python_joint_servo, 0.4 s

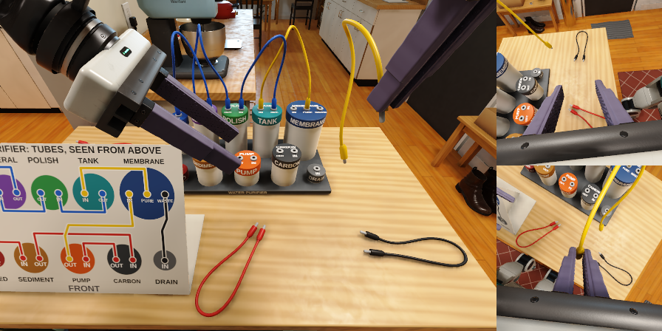R joints 131 45 -87 106 116 -98 43, 407 -165 383, 27 11 -96, 39 -92 0, 13. L joints 109 51 -86 115 125 -59 -23, 400 28 313, 5 -72 -70, -100 -8 0, 56. Torso joints 374. Base. Head 0 43. Camera 153 0 508, 73 0 -68, 0 -100 0
right.servo_j([2.290, 0.788, -1.522, 1.855, 2.032, -1.719, 0.753])
right.gripper.move(0.013)
left.servo_j([1.899, 0.898, -1.507, 2.001, 2.190, -1.021, -0.406])
left.gripper.move(0.056)
torso.move(0.374)
base.move(0.000, 0.000, 0.000)
head.move(0.001, 0.751)

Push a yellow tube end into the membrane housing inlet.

right.servo_j([2.244, 0.889, -1.364, 2.017, 2.070, -1.568, 0.526])
right.gripper.move(0.000)
left.servo_j([1.900, 0.897, -1.507, 2.001, 2.189, -1.022, -0.404])
